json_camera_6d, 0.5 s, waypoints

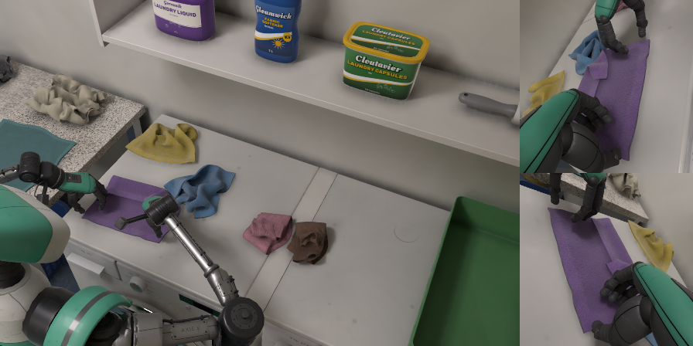R -292 151 1488, -2 67 75, -39 -69 61, 36, tips 14 21 124, 21 72 126, 4 72 126, -13 72 121, -27 74 109. L -486 100 1533, 4 68 74, -95 26 -19, 36, tips 15 -21 124, 21 -72 125, 4 -72 126, -13 -72 122, -27 -74 109. Base. Camera 2066, 0 -69 -72
{"right": {"position": [-0.292, 0.151, 1.488], "rotation": [-0.921, 0.282, -0.270, -0.390, -0.692, 0.608], "gripper": 0.036, "thumb": [0.014, 0.021, 0.124], "index": [0.021, 0.072, 0.126], "middle": [0.004, 0.072, 0.126], "ring": [-0.013, 0.072, 0.121], "little": [-0.027, 0.074, 0.109]}, "left": {"position": [-0.486, 0.100, 1.533], "rotation": [0.320, 0.690, -0.650, -0.947, 0.258, -0.192], "gripper": 0.036, "thumb": [0.015, -0.021, 0.124], "index": [0.021, -0.072, 0.125], "middle": [0.004, -0.072, 0.126], "ring": [-0.013, -0.072, 0.122], "little": [-0.027, -0.074, 0.109]}, "base": [0.000, 0.000, 0.000]}

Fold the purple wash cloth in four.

{"right": {"position": [-0.291, 0.159, 1.497], "rotation": [-0.922, 0.282, -0.267, -0.388, -0.701, 0.599], "gripper": 0.035, "thumb": [0.014, 0.022, 0.124], "index": [0.021, 0.071, 0.126], "middle": [0.003, 0.072, 0.126], "ring": [-0.013, 0.072, 0.121], "little": [-0.027, 0.074, 0.109]}, "left": {"position": [-0.485, 0.108, 1.542], "rotation": [0.320, 0.686, -0.653, -0.946, 0.266, -0.184], "gripper": 0.035, "thumb": [0.015, -0.022, 0.124], "index": [0.021, -0.071, 0.126], "middle": [0.004, -0.072, 0.126], "ring": [-0.013, -0.072, 0.122], "little": [-0.028, -0.074, 0.110]}, "base": [0.000, 0.000, 0.000]}
